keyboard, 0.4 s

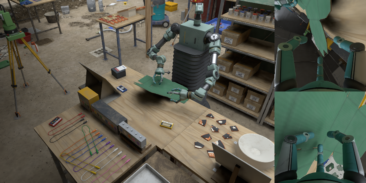R 160 1219 1757, -16 71 -69, -55 -64 -54, 42, tips 0 -27 145, 26 15 147, -26 15 147. L 242 1132 1458, -83 29 48, 9 91 -40, 82, tips 0 49 147, 42 -24 147, -42 -24 147. Base. Camera 2030, -2 60 80, 100 4 0

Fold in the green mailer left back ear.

R> z26 L> d15 f28 w25 k11 e11
